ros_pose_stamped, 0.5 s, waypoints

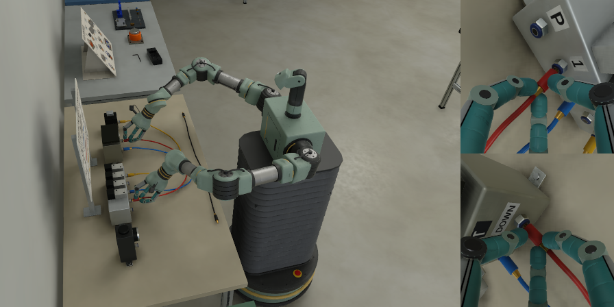R 693 -324 62, 61 4 -79, -79 -5 -61, 13, tips 0 -20 147, 11 9 147, -8 6 146. L 687 64 55, 65 0 -76, 76 0 65, 11, tips 0 21 147, 9 -3 144, -9 -3 144. Base. Camera 726 1286 1400, -24 -70 -67, -96 27 6
right_pose: {position: {x: 0.6934, y: -0.3242, z: 0.0620}, orientation: {x: -0.691, y: 0.648, z: -0.218, w: 0.235}}
right_gripper: {position: 0.0131}
right_thumb: {thumb_x: 0.0000, thumb_y: -0.0199, thumb_z: 0.1468}
right_index: {index_x: 0.0110, index_y: 0.0085, index_z: 0.1472}
right_middle: {middle_x: -0.0079, middle_y: 0.0058, middle_z: 0.1464}
left_pose: {position: {x: 0.6869, y: 0.0641, z: 0.0553}, orientation: {x: 0.666, y: 0.662, z: 0.243, w: 0.243}}
left_gripper: {position: 0.0111}
left_thumb: {thumb_x: 0.0000, thumb_y: 0.0212, thumb_z: 0.1469}
left_index: {index_x: 0.0095, index_y: -0.0030, index_z: 0.1442}
left_middle: {middle_x: -0.0091, middle_y: -0.0029, middle_z: 0.1442}
base: {forward: 0.0000, left: 0.0000, turn_left: 0.000}

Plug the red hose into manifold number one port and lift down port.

right_pose: {position: {x: 0.7160, y: -0.3241, z: 0.0669}, orientation: {x: -0.690, y: 0.647, z: -0.221, w: 0.237}}
right_gripper: {position: 0.0023}
right_thumb: {thumb_x: 0.0000, thumb_y: -0.0204, thumb_z: 0.1467}
right_index: {index_x: 0.0019, index_y: 0.0024, index_z: 0.1427}
right_middle: {middle_x: 0.0019, middle_y: -0.0008, middle_z: 0.1410}
left_pose: {position: {x: 0.7184, y: 0.0672, z: 0.0588}, orientation: {x: 0.665, y: 0.662, z: 0.245, w: 0.243}}
left_gripper: {position: 0.0000}
left_thumb: {thumb_x: 0.0000, thumb_y: 0.0202, thumb_z: 0.1463}
left_index: {index_x: -0.0045, index_y: 0.0010, index_z: 0.1371}
left_middle: {middle_x: 0.0053, middle_y: 0.0024, middle_z: 0.1360}
base: {forward: -0.0004, left: 0.0000, turn_left: 0.000}
